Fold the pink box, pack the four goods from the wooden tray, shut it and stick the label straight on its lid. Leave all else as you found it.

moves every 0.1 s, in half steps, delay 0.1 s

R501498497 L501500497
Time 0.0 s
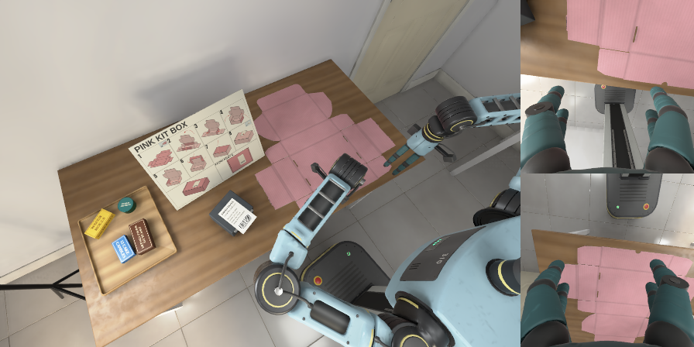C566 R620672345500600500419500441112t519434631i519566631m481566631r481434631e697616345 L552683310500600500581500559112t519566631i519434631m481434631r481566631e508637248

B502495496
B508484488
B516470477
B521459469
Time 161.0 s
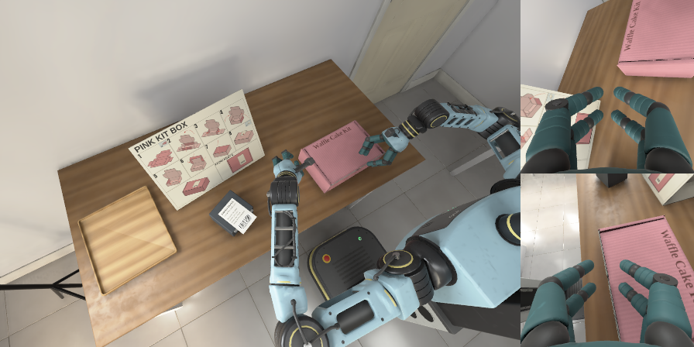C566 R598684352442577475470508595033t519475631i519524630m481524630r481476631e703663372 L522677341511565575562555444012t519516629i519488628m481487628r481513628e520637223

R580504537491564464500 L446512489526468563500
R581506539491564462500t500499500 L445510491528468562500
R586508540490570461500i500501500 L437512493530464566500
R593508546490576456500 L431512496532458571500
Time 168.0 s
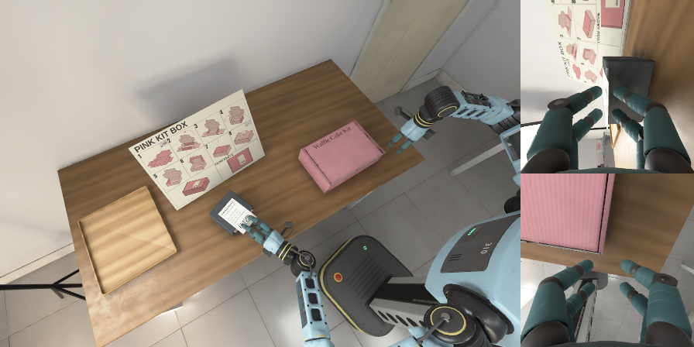C566 R627686369500600499575500566036t519474631i519526631m481526631r481474631e702652370 L491706296421510561509599494012t519515631i519486631m481486631r481514631e544667195

R407468610 L511464490t500496500i500505500m500505500r500495500
R416470598 L514454489t500496500i500505500m500505500r500495500
R434478579 L516448488t500496500i500505500m500505500r500495500
R453484558 L517444489t500496500i500505500m500505500r500495500
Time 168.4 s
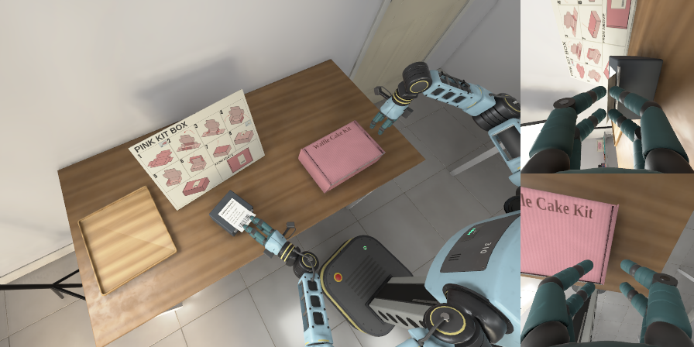C566 R612681386501600499575500566036t519474631i519526631m481526631r481474631e686647371 L493701295421510561509599494002t519510631i519492631m481492631r481508631e544664193

R473490535 L518434487t500496500
L523422489t500499500i500502499m500502499r500498499
L541406498500502500500t500496499i500507497m500508497r500492497
L563400516500506500500r500493497
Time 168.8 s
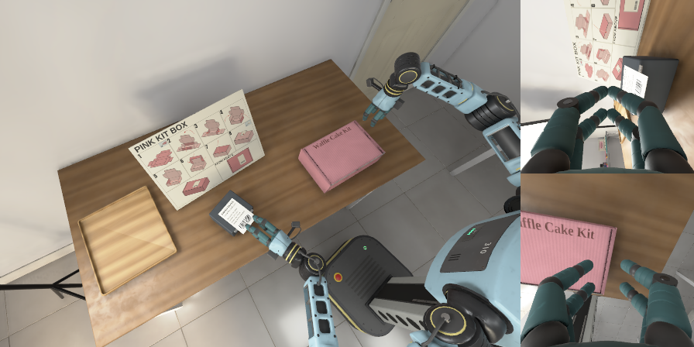C566 R607680392500600500575500566036t519474631i519526631m481526631r481474631e678645370 L495690293421511560509599494000t519508631i519494632m481493632r481507632e544657189

L590418548498510501500r500493497
L608446576498512501500
L620468597498514501500e474574575
L625478606499516498500e475584599
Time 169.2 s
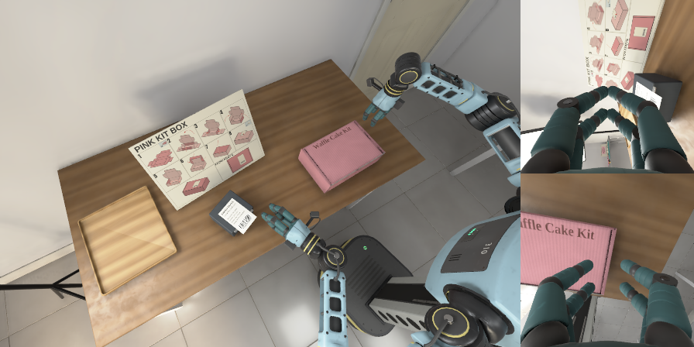C566 R607680392500600500575500566036t519474631i519526631m481526631r481474631e678645370 L510678301424511564509599493000t519507631i519495631m481494632r481506632e544656190

L628480609499516498500m500506497e480586614
L630482608499516498500r500494497e489586628
L632482607499516498500t500497498e500578638
L633480605500516500500e510568644
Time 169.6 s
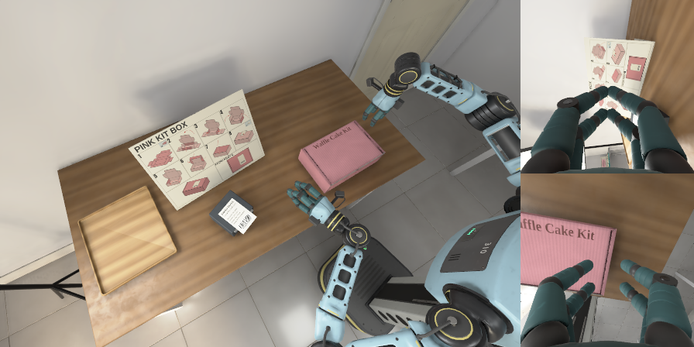C566 R607680392500600500575500566036t519474631i519526631m481526631r481474631e678645370 L530675319430513570509599491000t519507631i519495631m481494632r481506631e540670207

L637478600498518501500e521556645
L639478595497518499500t500498499i500505498e532546644
L644482590499518498500m500505497r500495497e544536641
L645490588499516498500e553528637
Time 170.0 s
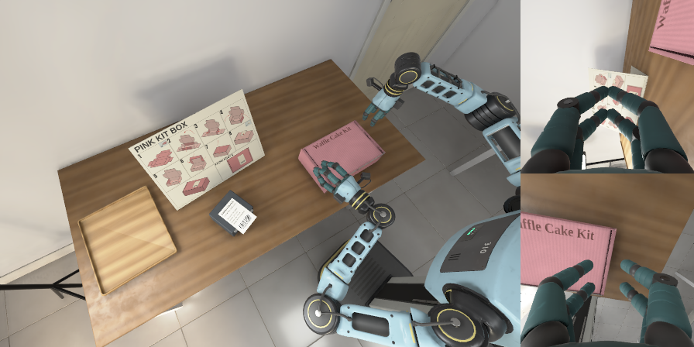C566 R607680392500600500575500566036t519474631i519526631m481526631r481474631e678645370 L553672336436514576509599489000t519507631i519495631m481494631r481506631e543680231

L643506589499516498500e564524627
L638518588499516498500r500495498e570520613
L626528581499516498500e570516595
L610530571499514498500
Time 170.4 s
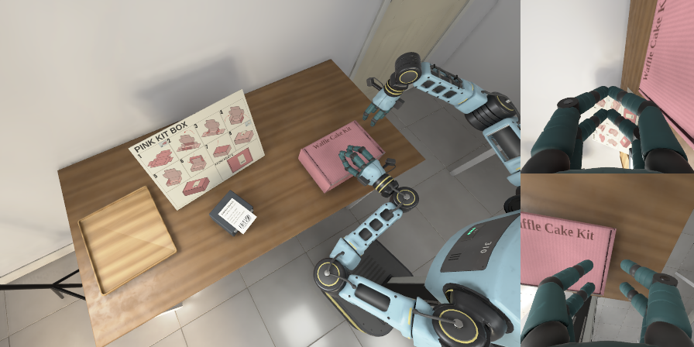C566 R607680392500600500575500566036t519474631i519526631m481526631r481474631e678645370 L576673351443515581508599488000t519508631i519495631m481494631r481507631e553685253

L584526555499512498500m500504498
L559520538499510498500t500498499r500495498
L535514521
L516508510r500496498
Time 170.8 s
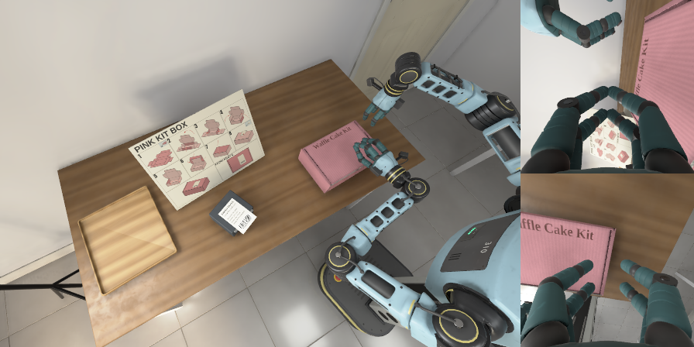C566 R607680393500600500575500566036t519474631i519526631m481526631r481474631e678645370 L589677360448515584508599487000t519508631i519495631m481494631r481507631e563687263

Li500504498
L502500499
hold
hold
Lt500498499
Li500504498
Lm500504498
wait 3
R498496496 L498498496t500498499
Lr500497498
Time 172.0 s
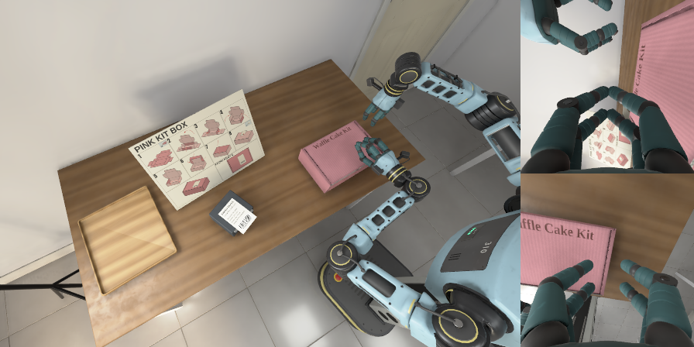C566 R607680392500600500575500566036t519474631i519526631m481526631r481474631e678645370 L591678361449516585508599487000t519508631i519495631m481494631r481507631e564687264

hold
Li500503498
Lm500503498
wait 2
L479494475501498502500t500500499i500502499m500501499r500498499
L458490449501494502500t500506500i500494500m500494500r500506500e464498462
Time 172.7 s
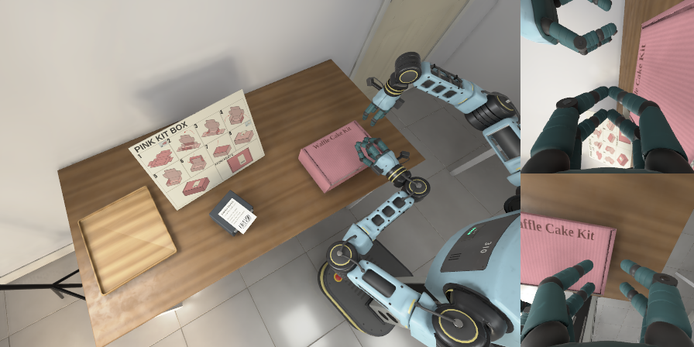C566 R607679392500600500575500566036t519474631i519526631m481526631r481474631e677645370 L591678361449516585508599487000t519508630i519495630m481494630r481507630e564687264

L426494420501490502500t500512501i500486501m500486501r500514501e442498430
L400502399503486501500t500513501i500483501m500484501r500516501e431498403
L379514383503484501500i500487501m500488501r500512501e426494374
L366522374503482501500t500504500i500494500r500506500e428486351
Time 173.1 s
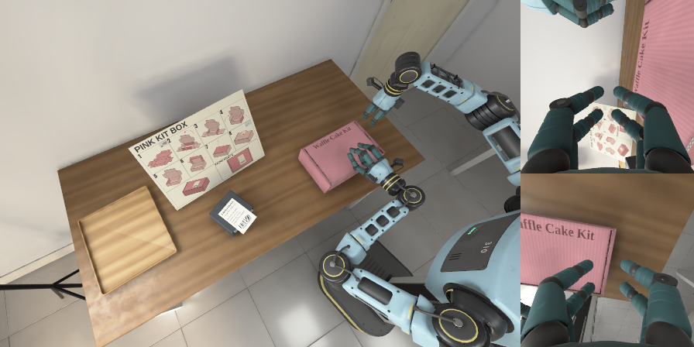C566 R607679392500600500575500566036t519474631i519526631m481526631r481474631e678645370 L581677351446515583508599488017t519518631i519485631m481484631r481517631e556687255

L358528371501480502500m500498500r500501500e434472336
L356534372502480504500t500499500m500501500e447458330
L355540375502480504500m500501500e462444330
L356544377502480504500r500499500e476432336
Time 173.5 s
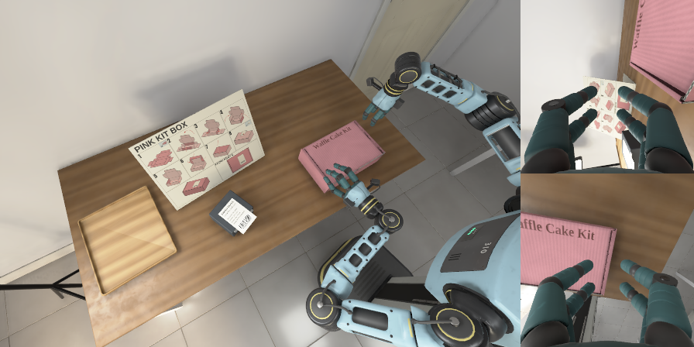C566 R607679392500600500575500566036t519474631i519526631m481526631r481474631e678645370 L558682331438514577509599489026t519522631i519479631m481478631r481522631e545683229

L357550378501480502500m500501500e489422350
L356556381501480502500i500501500r500499500e501418369
L356558381501480502500t500499500m500501500r500499500
L357558383502482504500
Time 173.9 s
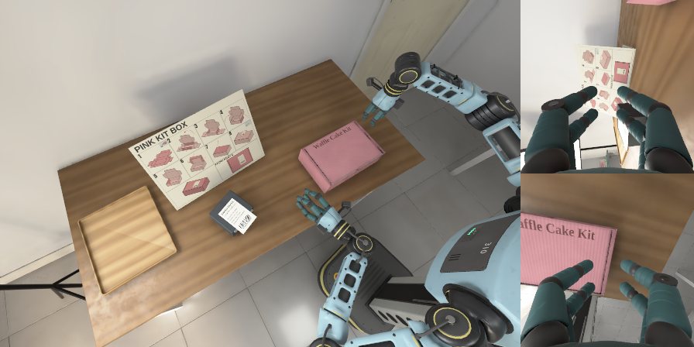C566 R607679392500600500575500566036t519474631i519526631m481526631r481474631e677645370 L534690312430512570509599491025t519521631i519479631m481479631r481521631e542671204

L361556387501482502500
L367554400501484502500
L385552436500486500500
L403546478
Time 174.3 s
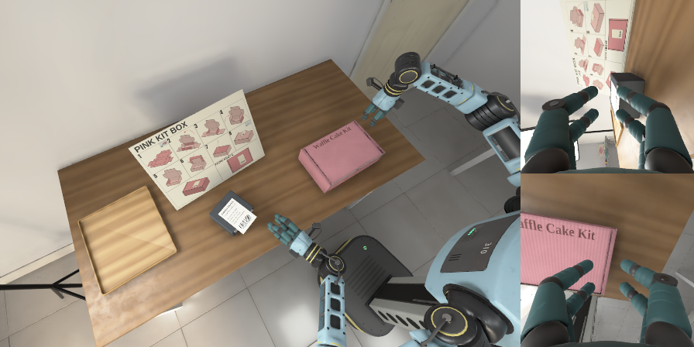C566 R607679392500600500575500566036t519474631i519526631m481526631r481474631e677645370 L510699293423510563508599493024t519520631i519480631m481480631r481520631e544660190

L426532512
L442518528500498500500
L456508533
L466502530
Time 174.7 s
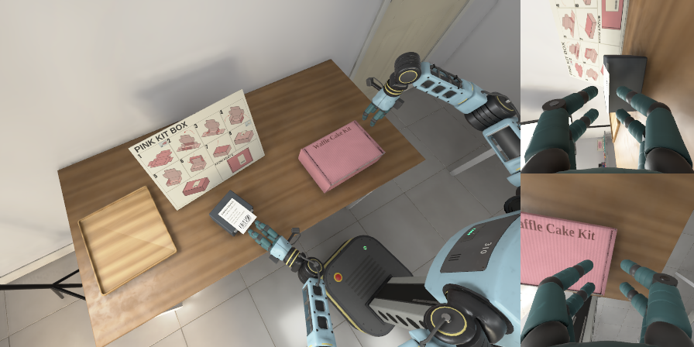C566 R607679392500600500575500566036t519474631i519526631m481526631r481474631e677645370 L495706292421510560508599494024t519520631i519480631m481480631r481520631e544662192

L476498520
hold
hold
hold
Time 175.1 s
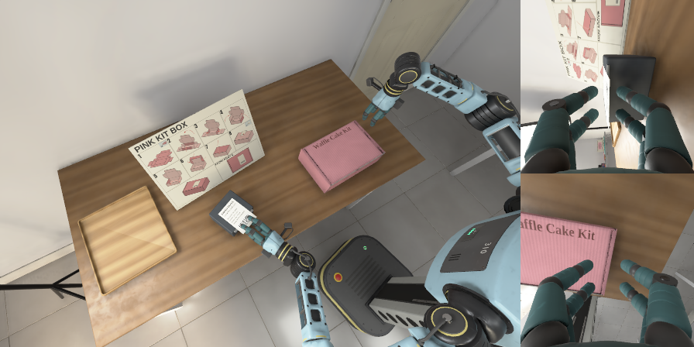C566 R607679392500600500575500566036t519474631i519526631m481526631r481474631e677645370 L490706296421510560508599494024t519520631i519480631m481480631r481520631e543665195

hold
hold
L503500501
L505500502
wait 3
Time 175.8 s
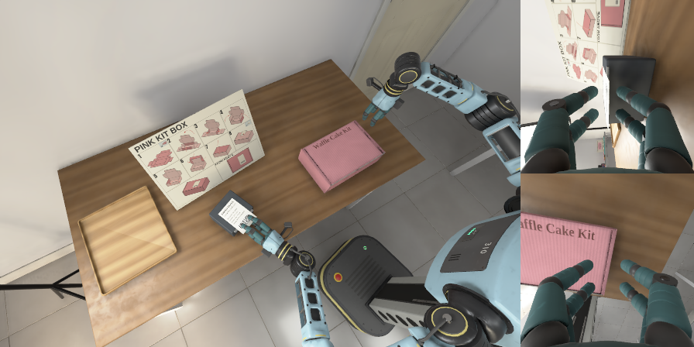C566 R607679392500600500575500566036t519474631i519526631m481526631r481474631e677645370 L491706296421510560508599494024t519520631i519480631m481480631r481520631e543665195

hold
Lt500495500i500505500m500505500r500495500
hold
Lt500495500i500505500m500505500
Lt500495500i500505500m500505500r500495500
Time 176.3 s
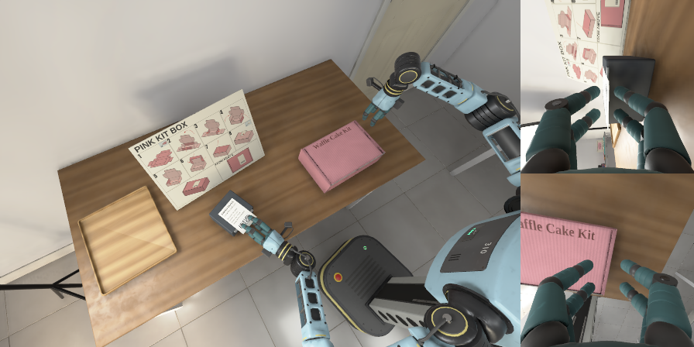C566 R607679392500600500575500566036t519474631i519526631m481526631r481474631e677645370 L491706296421510560508599494016t519516631i519483631m481483631r481517631e543665195

Lt500495500i500505500m500505500r500495500
Lt500495500i500505500m500505500
Lt500495500i500505500m500505500r500495500
Lt500495500i500505500m500505500r500495500
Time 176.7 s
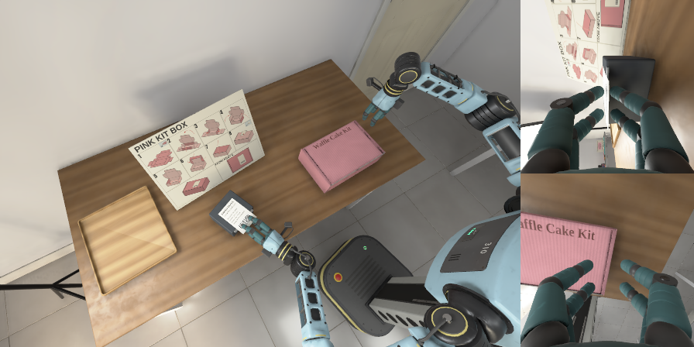C566 R607679392500600500575500566036t519474631i519526631m481526631r481474631e677645370 L491706296421510560508599494005t519510631i519489631m481488631r481512631e543665195

Lt500495500i500505500m500505500r500495500
Lt500496500i500505500m500505500r500495500
Lt500499500i500501500m500502500r500497500
Lt500496498i500506497m500505497r500496498
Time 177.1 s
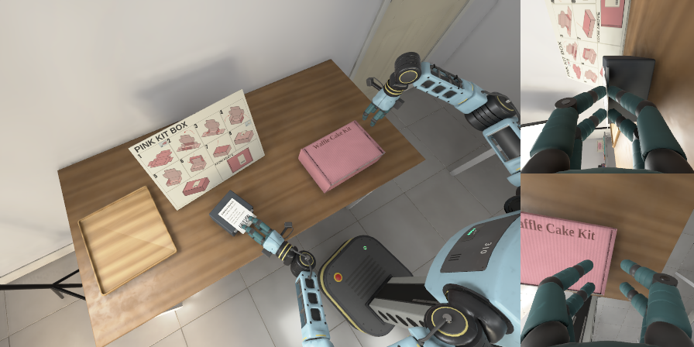C566 R607679392500600500575500566036t519474631i519526631m481526631r481474631e677645370 L491706296421510560508599494000t519507632i519492632m481492632r481507631e543665195

Lt500493496i500511494m500510494r500492495
Lt500491495i500514493m500513493r500489494
hold
Lm500511495
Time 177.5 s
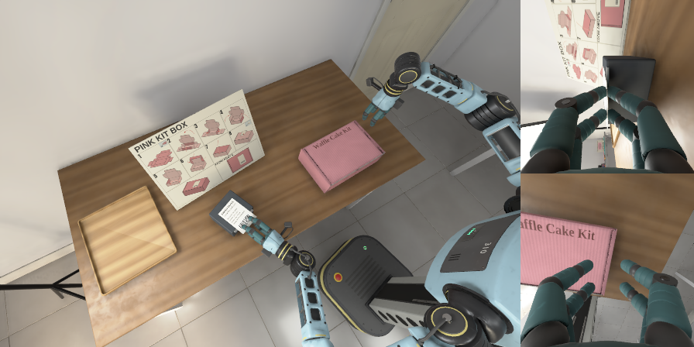C566 R607679392500600500575500566036t519474631i519526631m481526631r481474631e677645370 L491706296421510560508599494000t519506631i519493631m481494630r481506630e543665195

hold
Li500512494
hold
L502494499
L503488501
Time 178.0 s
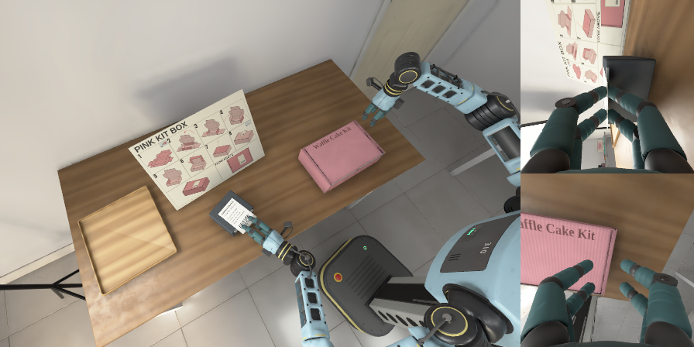C566 R607679392500600500575500566036t519474631i519526631m481526631r481474631e677645370 L491706296421510560508599494000t519505630i519493631m481494630r481506630e543665195

L501482502
L499478503
L497474504
L495470504
